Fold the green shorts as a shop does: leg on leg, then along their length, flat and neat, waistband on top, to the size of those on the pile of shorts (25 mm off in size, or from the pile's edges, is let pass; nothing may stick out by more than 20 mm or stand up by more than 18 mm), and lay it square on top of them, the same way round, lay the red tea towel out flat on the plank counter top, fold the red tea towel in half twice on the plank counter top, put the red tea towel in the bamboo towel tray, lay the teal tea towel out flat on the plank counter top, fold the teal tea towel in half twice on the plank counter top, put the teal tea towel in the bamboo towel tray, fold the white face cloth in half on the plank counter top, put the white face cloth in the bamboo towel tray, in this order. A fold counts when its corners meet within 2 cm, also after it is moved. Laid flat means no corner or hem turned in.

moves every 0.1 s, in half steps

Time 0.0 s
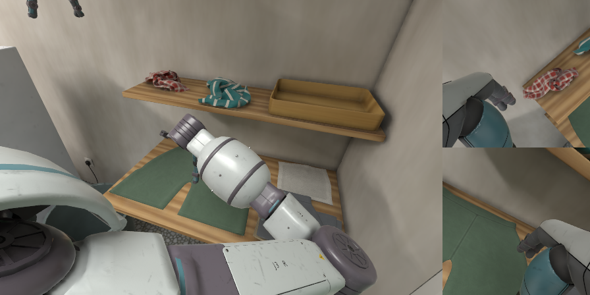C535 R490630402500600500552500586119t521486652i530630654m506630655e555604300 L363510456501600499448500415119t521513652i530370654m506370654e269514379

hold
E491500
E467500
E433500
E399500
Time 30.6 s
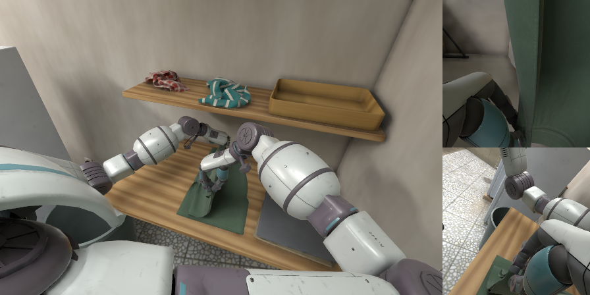C535 R498635380498600501406498533000t522554650i530572654m506569653e569586273 L509656485529564571407503536000t524453652i527431654m509444579e382640392

R544554484 L519526495486500504500
R540556486 L519526495485500506500
R537558486 L521524496485500506500e520480516
R534560486 L518526497483500505500e511472527
R527564489 L513530500483500505500e511476524
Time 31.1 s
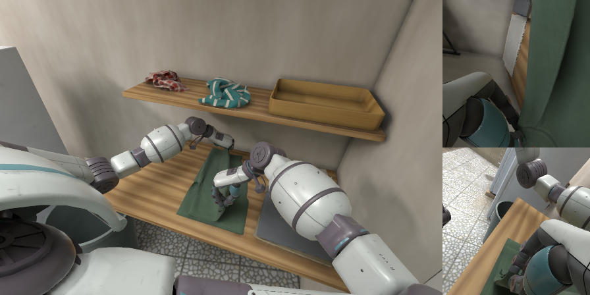C535 R508648377498600501406498533000t522554650i530572654m506569653e569589266 L514662484526573563407503535000t524453652i527431654m509444579e387636395

R522560492 L510528500485500506500
R518554494500500500500 L508524499486500504500
R512540494 L506516499489500504500
R507530495 L503514500492500504500
R501516498 L502506501
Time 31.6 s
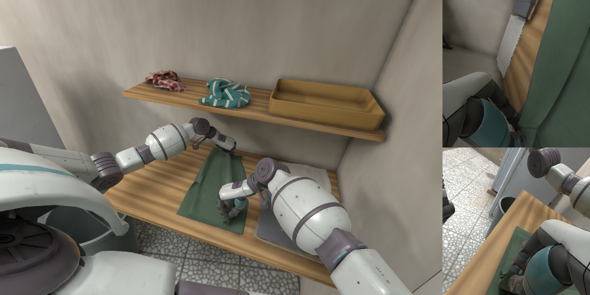C535 R513662375498600501406498533000t522554650i530572654m506569653e567593264 L516669483523581554406503535000t524453652i527431654m509444579e392632398

R500506500
hold
L500500500
hold
R498498499 L500500500
R493490502 L497494500504502498500
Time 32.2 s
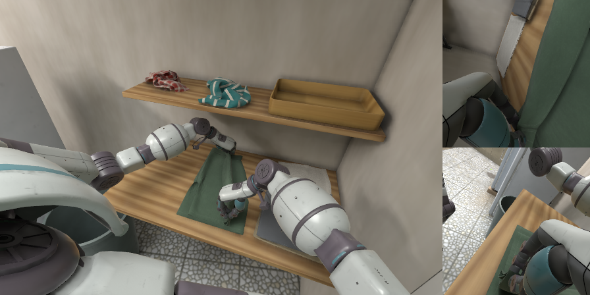C535 R513663375498600501406498533000t522554650i530572654m506569653e567593264 L516669483523582553406503535000t524453652i527431654m509444579e392632398

R483478505 L492490501508502496500
R472462509e503488515 L483484502512500494500
R463452511e504484521 L479480504515500494500
R455442515 L475474503521500494500
R448440517 L473472504523500493500
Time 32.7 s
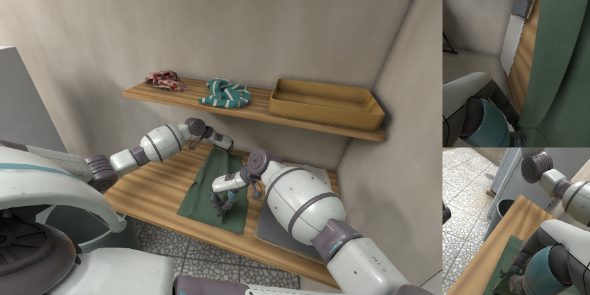C535 R505653377498600501406498533000t522554650i530572654m506569653e568591267 L512664484526574562407503536000t524453652i527431654m509444579e385636396

R445436517 L471474505522500492500
R444436519 L471472507519500492500
R444436519 L471474507518500494500
R441436519e499486548 L472472509515500494500
R440438521 L471472507514500496500
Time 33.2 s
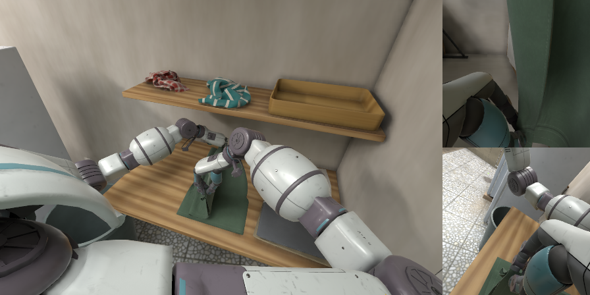C535 R490636382498600501406498533000t522554650i530572654m506569653e568589278 L505657486530561574407503536000t524453652i527431654m509444579e374640393

R438442519 L470474509511500496500
R435446520 L471478507511500496500
R434452521 L470482509510500498500
R431462522 L467486509508500499500
R429466525e483494566 L467484512507502498500
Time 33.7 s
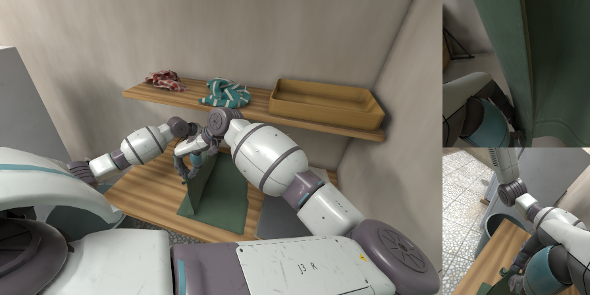C535 R473623388498600500406498533000t522554650i530572654m506569653e565587293 L497651488532553579407502536000t524453652i527431654m509444579e366640393

R430472523 L466492511
R437478521 L468492510504500498500
R449486515 L475496508
R464490512 L482498506
R482494506
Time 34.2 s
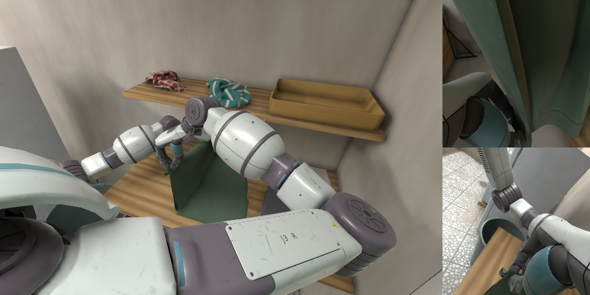C535 R459618393498600500406498533000t522554650i530572654m506569653e560587307 L490649491532550580407502536000t524453652i527431654m509444579e359640394

hold
L500500500
hold
hold
hold
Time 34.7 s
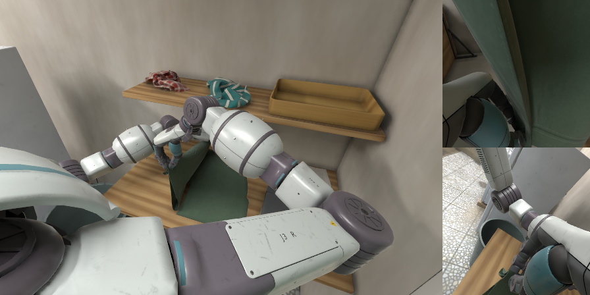C535 R458618393498600500406498533000t522554650i530572654m506569653e560587308 L489649491532550580407502536000t524453652i527431654m509444579e358640394

hold
hold
hold
hold
hold
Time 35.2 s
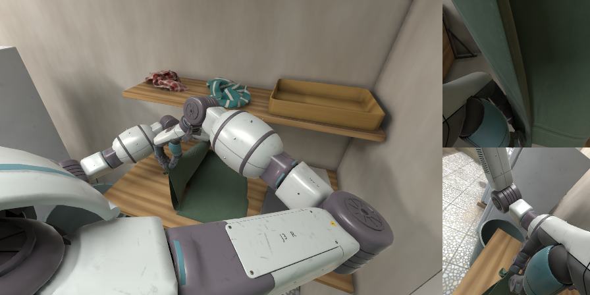C535 R458618393498600501406498533000t522554650i530572654m506569653e560587308 L489649491532550580407502536000t524453652i527431654m509444579e358640394

hold
hold
R505508497 L503502500
R512516494 L507504498
R519526492 L511508496
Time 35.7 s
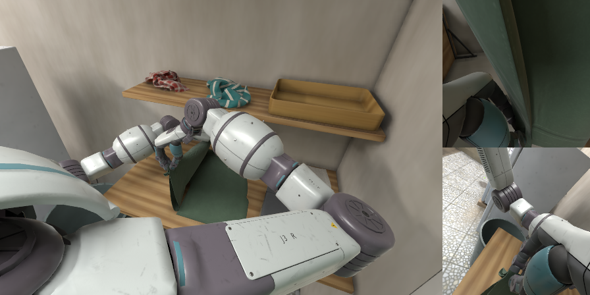C535 R459620392498600500406498533000t522554650i530572654m506569653e560588306 L490649491532550580407502536000t524453652i527431654m509444579e359640394

R526530490 L514510496e516508493
R536536488 L517512495
R543536486 L521512494497500500500
R547536484e514500454 L523510493496500502500
R548534482 L523512493493500502500
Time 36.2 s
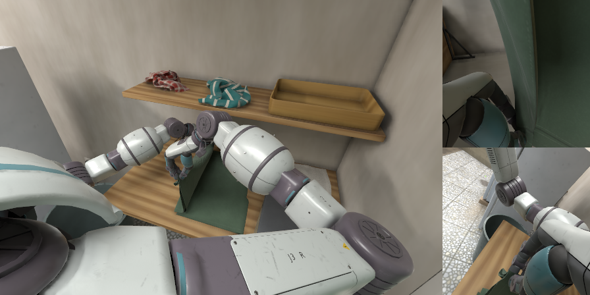C535 R468629389498600501406498533000t522554650i530572654m506569653e563590296 L494652489532552579407502536000t524453652i527431654m509444579e363641393

R548534482 L523512493
R545536482 L522516492496500502500
R547536484 L522514492495500503500
R547534484 L523512493493500502500
R547536484 L523514493493500502500
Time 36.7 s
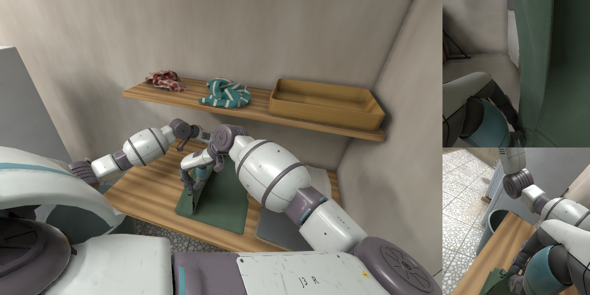C535 R479637385498600501406498533000t522554650i530572654m506569653e565591284 L500655487531556577407502536000t524453652i527431654m509444579e369640393

R545536485 L523514493494500501500
R544538484 L521512494496500502500
R541540484 L521516494493500502500
R540540486 L521514494493500502500
R540542486e504500473 L521514494492500504500
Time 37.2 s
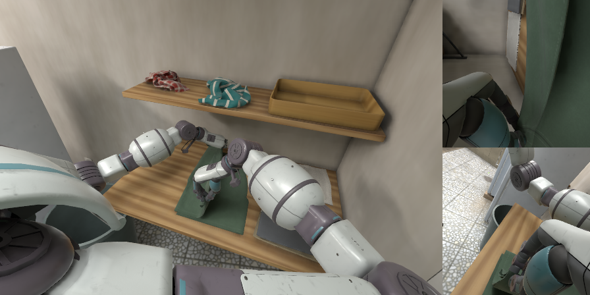C535 R491647381498600501406498533000t522554650i530572654m506569653e566593275 L505659485530560574407503536000t524453652i527431654m509444579e375640393

R540544486e504500475 L519516495492500504500
R537546486e502504476 L521514496490500502500
R532544490 L519512495490500502500
R528538491 L517510495492500504500
R519530492 L511508496493500502500
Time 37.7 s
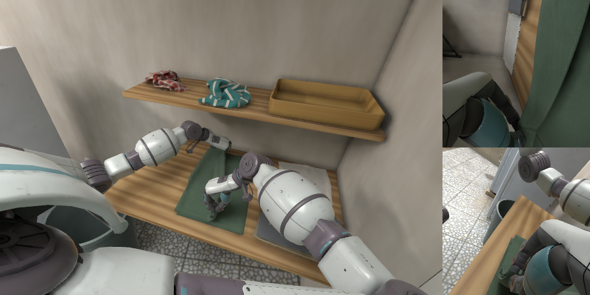C535 R501659378498600501406498533000t522554650i530572654m506569653e567594269 L511663484528567568407503536000t524453652i527431654m509444579e381639394

R513522493 L507506498494500501500
R507512498
R503504500 L503502500499500502500
hold
L500500500
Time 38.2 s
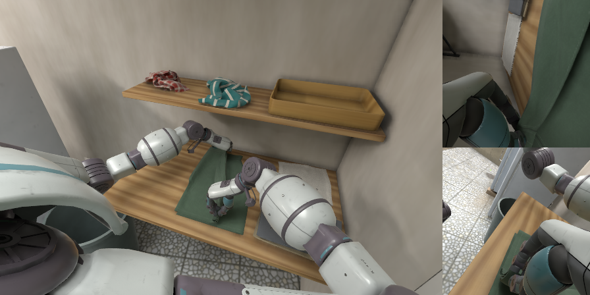C535 R503662377498600501406498533000t522554650i530572654m506569653e566595268 L512664483528569567407503536000t524453652i527431654m509444579e383638394

hold
hold
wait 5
R501498498 L503500500
R504498498
R508498496 L506500499
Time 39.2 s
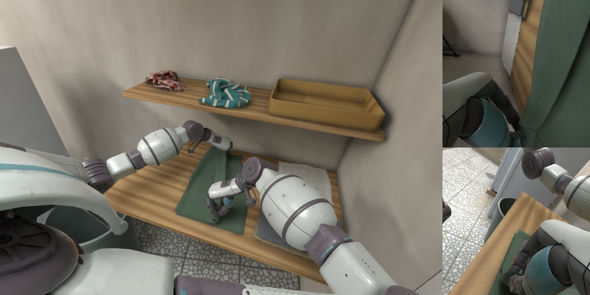C535 R503662377498600501406498533000t522554650i530572654m506569653e566595268 L512664483527569567407503536000t524453652i527431654m509444579e383638394

R508500496 L507500498
R509498495 L508500496
R509498495 L507500498
R508498496 L506500499
R504500498
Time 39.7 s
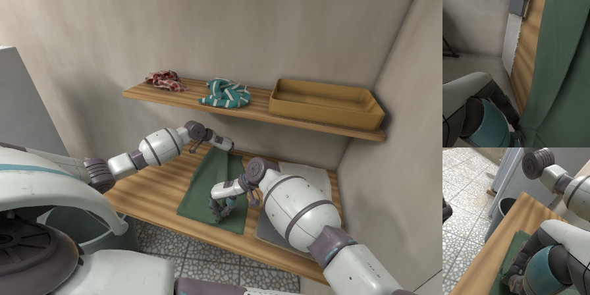C535 R505662376498600501406498533000t522554650i530572654m506569653e567594266 L514664482527569566407503536000t524453652i527431654m509444579e384638394

R503500500 L503500500
hold
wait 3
R501500498t501510496i499488496m500497499 Lt500481493i500518492
R504500498t501508497i499489496m500498499 L503500500t500482494i500517493
Rt500503499i500492498m500499500 Lt500487496i501512496m500501503
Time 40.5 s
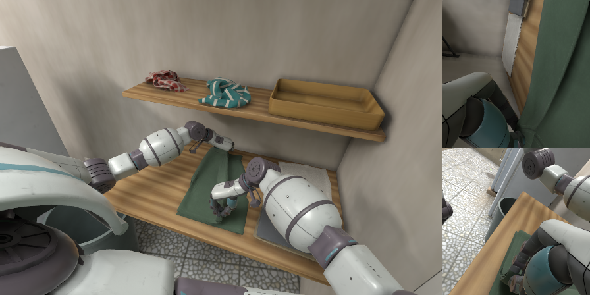C535 R506662376498600501406498533000t522554650i529572654m506569653e567594266 L514664482527569567407503536000t522453652i525430654m509444579e384638394

R504498498t500495501i500497499m500502500 L504498498t500498499i500502499m500502508
Rt499487502i500503500m500507501 L503498500t499507501i499495501m500501512
R504498498t499490502i500501500m500503501 L504498498t499506501
R504500498t500490502i500505501m500505501 L504498498t499509501i499492501m500500506
R507500498t500496501m500502500 L507498498t500503500i500497500m500500503
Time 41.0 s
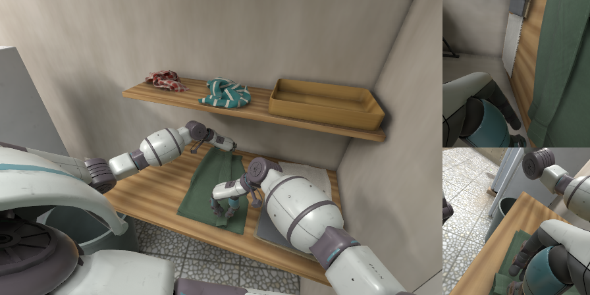C535 R507661375498600501406498533012t521542653i530574655m506574654e567593265 L515664482527569567407503536004t521459653i524424655m509446591e385638394

R507498498t500494500i500506500m500505500 L507498498t500504500i499496500
R507498498t500499500i500501500m500501500 L508498496t501501500i500499500
R507498498t500497500i500503500m500503500 L508498496t500504500i499496500
R508496496 L510496498t500502500i500498500
R510496498t500495500i500505500m500505500 L510498498t500505500i499496500
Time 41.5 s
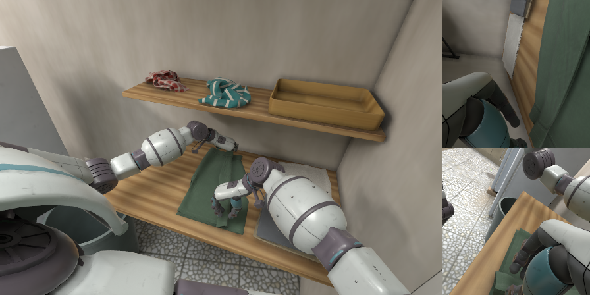C535 R509661375498600501406498533022t521537653i530579655m506579654e567593264 L517664481527569567407503536011t521464653i523420655m509446593e387637394

R508496499t500499500i500501500m500501500 L508496496t500502500i500498500
R507498498t500496500i500503500m500503500 L507498498t500504500i499496500
R507498498t500499500i500501500m500501500 L507496498t500501500i500498500
R507498498t500495500i500505500m500505500 L507498498t500504500i499496500
R508498496t500499500i500501500m500501500 L508498496t501502500i500499500e501494506
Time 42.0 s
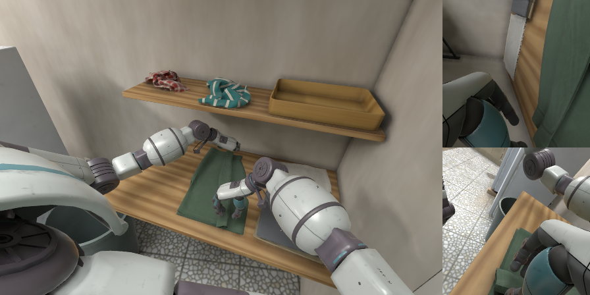C535 R511660374498600501406498533030t521533653i530583655m506583654e568592263 L519663481528569567407503536017t521468653i523415655m509446593e388637394

R508498496t500496500i500504500m500504500 L507498498t500505500i499496500
R507498498t501494500i500506500m500506500 L507498498t500507501i499493500
R504498498t501490500i500509500m500509500 Lt500508501i499492500
Ri500507500m500507500 Lt500506500
hold
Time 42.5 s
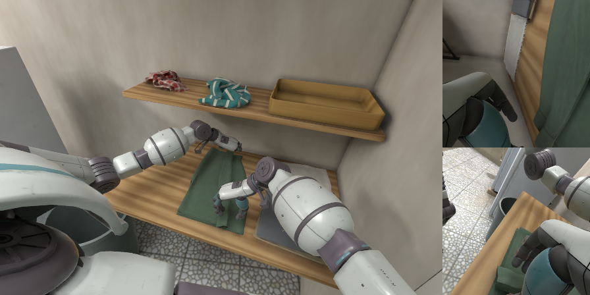C535 R512660374498600501406498533049t522523653i530593655m506593654e568592262 L521662480527569567407503536030t521477654i521407655m509446593e389636395

hold
R497500510498500499500 L495500496498500499500
R494500521498500496500 L490500490496502499500
R488502534499500494500 L484500485493502499500
R484502541498500493500e495504550 L481500479490504500500
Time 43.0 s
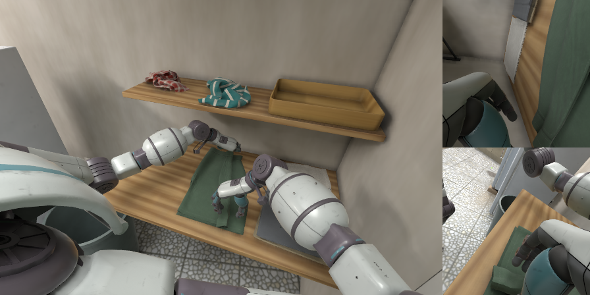C535 R511660377500600500406500533052t522522653i530594655m506594654e567593267 L519662478528571565407504536032t521478653i521406655m509446593e387637394

R484502549496500492500e493502559 L479502475490504500500
R483502550498500490500 L478502477490504500500
R482504547498500490500 L479504478487504500500
R485508541496500489500 L479506478486504499500
R488506537496500489500 L484504482488504498500
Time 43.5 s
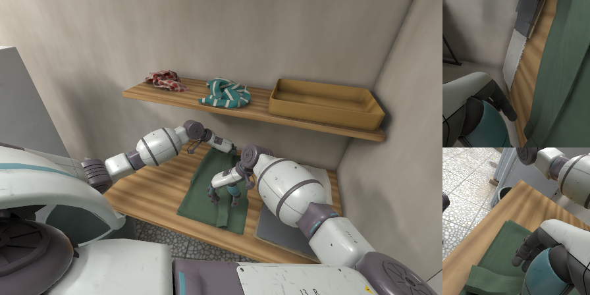C535 R507661389508600496406509533052t522522653i530594655m506594654e565594282 L514663472531577556408509539032t521478653i521406655m509446593e381638394

R489508532498500490500 L486506486488504498500
R491508527498500490500 L489508488487504500500
R494510521498500490500 L492508491487504500500
R494512513498500490500 L494510495487504500500
R497516507498500490500 L497514497490502500500
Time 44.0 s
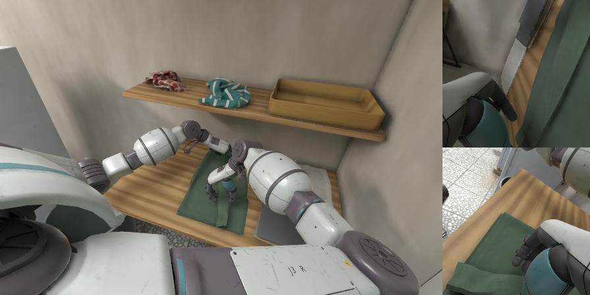C535 R506663395517598493407518532052t522522653i530594655m506594654e562595291 L511666468533582546410513541032t521478653i521406655m509446593e379638394

R497526503 L500526500493502499500
R500534500 L504536498
R505532497 L506532499
R511520496 L511520496
R522508492 L522508492
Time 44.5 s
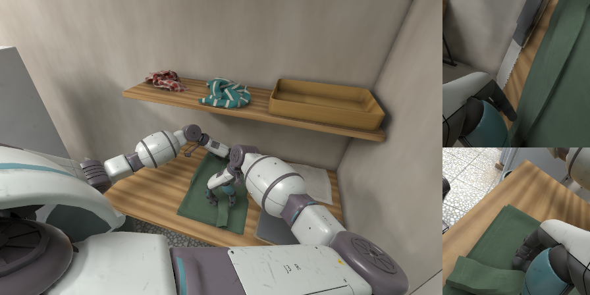C535 R506670396519598493408521532052t522522653i530594655m506594654e561597292 L512672468534583543410515541032t521478653i521406655m509446593e381639393

R533502488 L531504487
R540500486e513486477 L537500486
R540500486 L538500487
R538500487 L536500488e519490508
R536500488 L534498489e512484517
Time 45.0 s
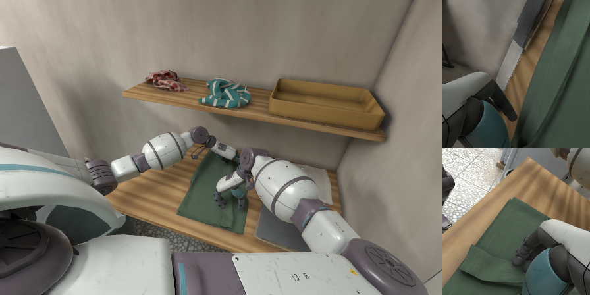C535 R516670392519598493408521532052t522522653i530594655m506594654e563595287 L521673465534584543410515541032t521478653i521406655m509446593e387638393

R536498488 L532498490e514486514
R536498488 L533498488e523490503
R536496488 L534498486e525494497
R536498488 L536496488
R536498488 L536498488
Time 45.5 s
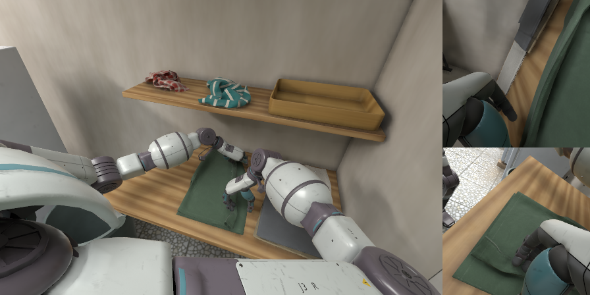C535 R525670389519598493408520532052t522522653i530594655m506594654e565593282 L529673462533584543410515541032t521479653i521406655m509446593e392635394

R534496489 L534496489
R532496490 L532496490
R529496490 L527496489
R522496492 L522496492
R515498494 L515498494
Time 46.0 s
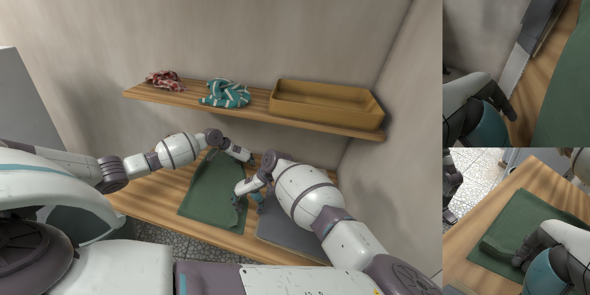C535 R533669386519598493408521532052t522522653i530594655m506594654e567592278 L537671459534583544410515541032t521479653i521406655m509446593e399634394

R507500498
hold
L500500500
hold
Rt500501500i500499500m500499500
R500500497
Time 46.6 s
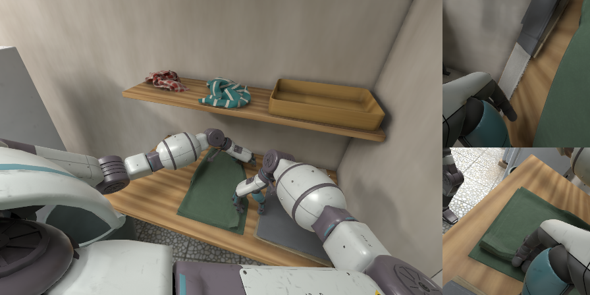C535 R534669386519598493408521532052t522522653i530594655m506594654e567591278 L538671459534583544410515541032t521479653i521406655m509446593e400633393

R500502497t500503500i500498500m500499500
R499502494
R499502492t500507499i500495499m500498499
R502502488t500502500i500497500m500497500
R503504487t500501500m500499500
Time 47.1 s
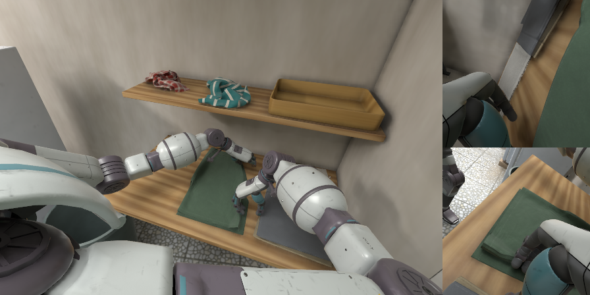C535 R534669384520598493408521532043t522527653i530589654m506592654e567591276 L538671459534583544410515541032t521479653i521406655m509446593e400633393

R503504487t500508499i500494499m500497500
R503504487t500501500i500498500m500498500
R504504485t500502500i500496500m500496500
R504502483t499501501i500497501m500496501
R504504483t500501501i500496500m500496500
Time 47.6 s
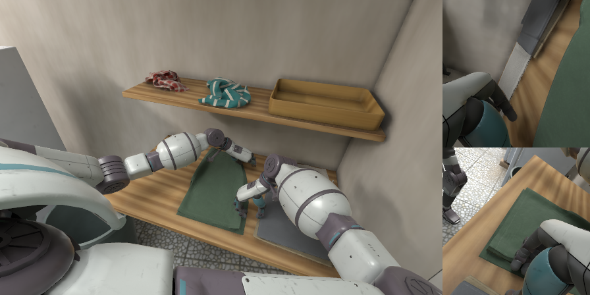C535 R534670381520598493408521532033t521532652i530585655m506587654e568591273 L538671459534583544410515541032t521479653i521406655m509446593e400633393

R507506482t500501501i500495500m500495500
R508506486t501502501m500495500
R509500492t501502500m500495500 L502500501
R507494498t501504499i500496499m500498499e504490498
R506488499t501509498i500492498m500497499
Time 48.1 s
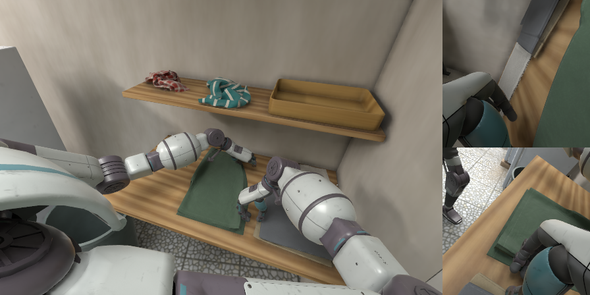C535 R536670378520598493408521532021t522538653i530579654m506580654e568590270 L538671459534583544410515541032t521479653i521406655m509446593e400633394

R504484498t501511497i500491498m500497499
R501482498t501508498i500495499
R501484498t499492502i500507502m500501501
R500488500
R500494500
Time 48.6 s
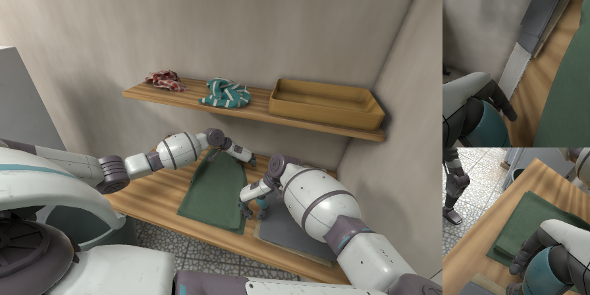C535 R537666377520598493408521532018t522540652i530578654m506579654e569588269 L538671459534583544410515541032t521479653i521406655m509446593e400633394

hold
hold
hold
R502496501502502501500t500499500m500501500 L493496499498496499500t500501500i500499500
R502490501502506501500t500498500i500501500m500502500 L483490499496492499500
R502484501502510504500i500502500 L471486497496488499500t501503500i500497500
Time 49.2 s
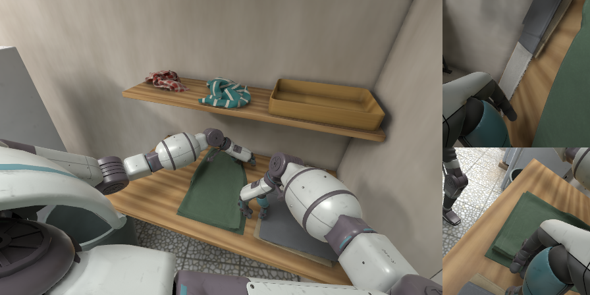C535 R537665378519598493408520533023t521537653i530579655m506580654e569588268 L537671459533584543409516539033t521479653i521406655m509446593e398634393

R502480501502512504500 L463480498494484498500t501501500i500499500
R500478503502514507500t500497500i500503500m500502500 L456480498491480498500t500503500i500496500e452516499
R499478504504516508500t500498500i500501500 L453476498490478497500t500501500i500499500e444508509
R499478507504516508500t500497500i500503500m500503500 L451478494490478497500t500504500i500496500e448512501
R499482507503516505500t500499500i500501500m500501500 L452480492490478497500t500501500i500499500
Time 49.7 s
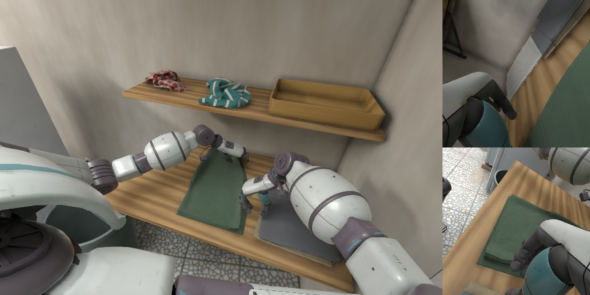C535 R537659379512599494412514546030t521533653i530583655m506583654e570586265 L525665458527587542404520521038t521482653i521402655m509446593e386638393

R499486507505516507500t500496500i500504500m500504500 L454482491490478497500t500504500i500496500
R501492508504518508500t501499500i500501500m500501500 L454486494491478498500t500501500i500499500
R500496510503522505500t501496500i500504500m500504500 L454490491488476498500t500504500i500496500
R497500513503526503500t500499500i500501500m500501500 L455490492487474500500t500501500i500499500
R496500515503528503500t500496500i500504500m500504500 L454490491486472499500t500505500i500496500
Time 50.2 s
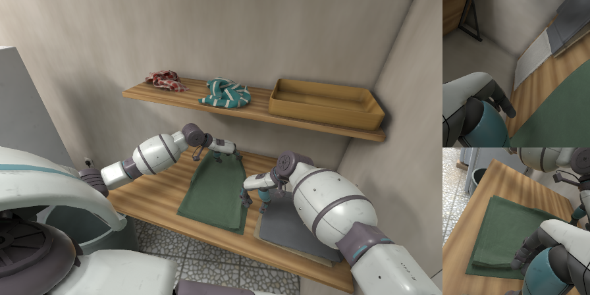C535 R536657381506600495422508562037t521529653i530587655m506587654e570586262 L513662455521590538403523498044t522486653i521398655m509446593e379645386

R496500517503528503500t500498500i500501500m500501500 L453490488487470500500t500502500i500499500
R494500521504528501500t500496500i500503500m500503500e501496496 L452492487487470500500t500505500i500496500
R491500524504528501500t500499500i500501500m500501500 L452492487487472500500t500502500i500498500
R493500525504528501500t500497500i500503500m500503500 L453494488486472499500t500504500i500495500
R491500527503528503500t500499500i500501500m500501500 L454496486486472499500t500502500i500498500
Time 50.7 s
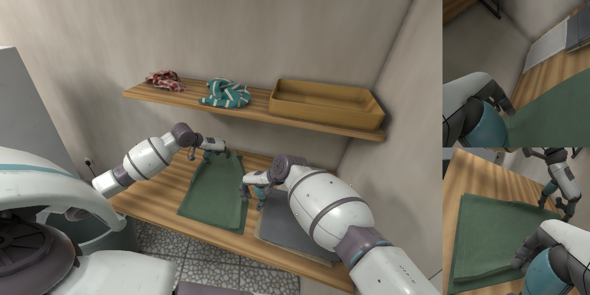C535 R534657387503600496440505580044t521526653i530590655m506590654e570586261 L500659452513594530407522470050t522491653i521394655m509446593e375651377

R490500528503528503500t500496500i500503500m500503500 L456496485487472500500t500505500i500495500
R489500530504528501500t500499500i500501500m500501500 L459494485487472500500t500502500i500498500e489514478
R490502531504528501500t500496500i500504500m500504500 L464496484487472500500t500505500i500495500e490510484
R490500531504530501500t500499500i500501500m500501500 L466496485487472500500t500503500i500498500e488506490
R490500531504530501500t500496500i500503500m500503500 L471498485487472500500t500505500i500495500e494506488
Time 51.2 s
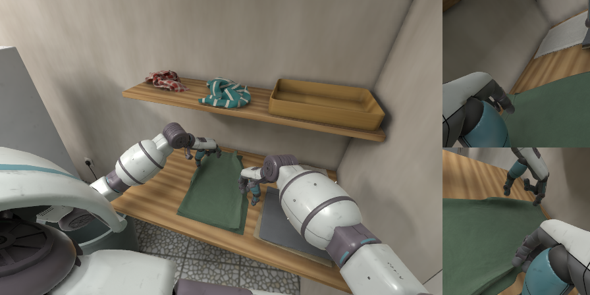C535 R532657395501600498463502593051t521522653i530594655m506594655e569589264 L489658447508597521418518445059t521496653i521388655m509446593e372655371

R490500531504528501500t500499500i500501500m500501500 L475500483487472500500t500503500i500498500e496504492
R490502531503530500500t500496500i500504500m500504500 L479500481487472500500t500505500i500495500e500504490
R490502531501532498500t500499500i500501500m500501500 L481502482489472501500t500503500i500497500e499502494
R489506532501532498500t501496500i500504500m500504500 L482504481492472501500t500505500i500495500e502504491
R491510534500530500500t501499500i500501500m500501500 L481508482492474501500t500503500i500498500e499504494
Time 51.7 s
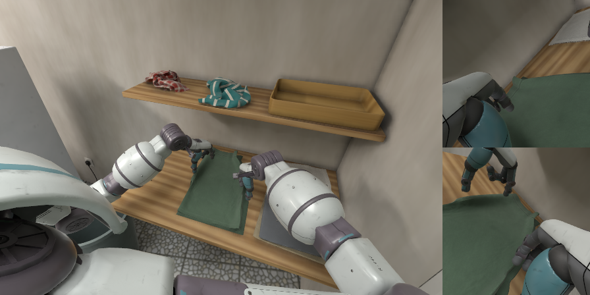C535 R529658403500600500489500599058t521519653i530597655m506597655e567594269 L483659443504599512435512425068t521502653i521381655m509446593e371656368

R491512534500530500500t500496501i500504500m500504500 L484508482492474501500t500505500i500495500e503504493
R492512535501532498500t500499501i500501500m500501500 L485508483490474502500t500503500i500497500e502498501
R491512537501532498500t500496500i500504500m500503500 L488510483490474502500t500505500i500495499e497494510
R490514538501532498500t500499500i500501500m500501500 L487510484492474501500t500502500i500499500e492492517
R490516535500528497500t500496500i500503500m500503500 L490512484492474501500t500504499i500497499e502498504
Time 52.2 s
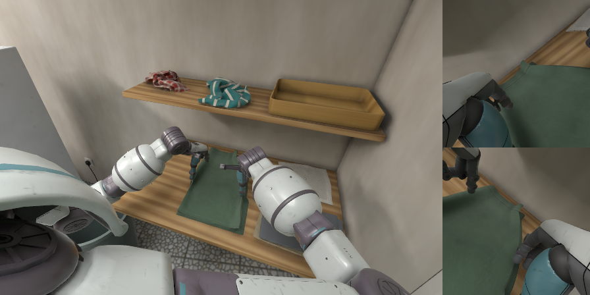C535 R527661412499600500518500598066t521515654i530601655m506601655e562602278 L479661438501600505454505411079t521509653i521375654m509446593e370656369

R490514531500524497500t500499500i500501500m500502500 L491512485492478501500t500501500i500499500e511504493
R494510523500518497500t500498500i500503500m500503500 L496510489494484501500t500503499i500496499e509502495
R496508515500514500500 L496506492496488502500t501503499e502498504
R498502509500508500500m500501500 Li501497499e499496507
hold
